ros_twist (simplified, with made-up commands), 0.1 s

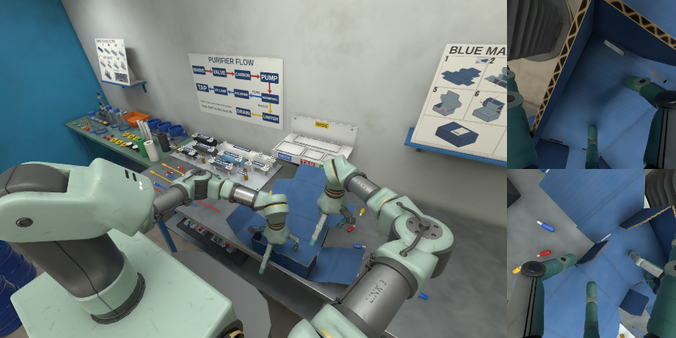R 578 -125 134, 0 0 -100, -40 92 0, 104, tips 0 -33 147, 98 56 127, -30 17 146. L 465 17 15, 2 0 -100, 49 87 1, 142, tips 0 62 144, 98 -57 127, -56 -30 145. Base. Camera 22 -254 784, 63 50 -59, 57 -82 -8

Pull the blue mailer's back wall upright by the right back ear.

right_twist: {linear: {x: 0.002, y: 0.004, z: -0.107}, angular: {x: 0.00, y: 0.00, z: 0.00}}
right_gripper: {position: 0.105}
right_thumb: {thumb_x: 0.000, thumb_y: 0.000, thumb_z: 0.000}
right_index: {index_x: 0.000, index_y: 0.000, index_z: 0.000}
right_middle: {middle_x: 0.000, middle_y: 0.000, middle_z: 0.000}
left_twist: {linear: {x: 0.000, y: 0.000, z: 0.000}, angular: {x: 0.00, y: 0.00, z: 0.00}}
left_gripper: {position: 0.142}
left_thumb: {thumb_x: 0.000, thumb_y: 0.000, thumb_z: 0.000}
left_index: {index_x: 0.000, index_y: 0.000, index_z: 0.000}
left_middle: {middle_x: 0.000, middle_y: 0.000, middle_z: 0.000}
cmd_vel: {linear: {x: 0.000, y: 0.000}, angular: {z: 0.00}}
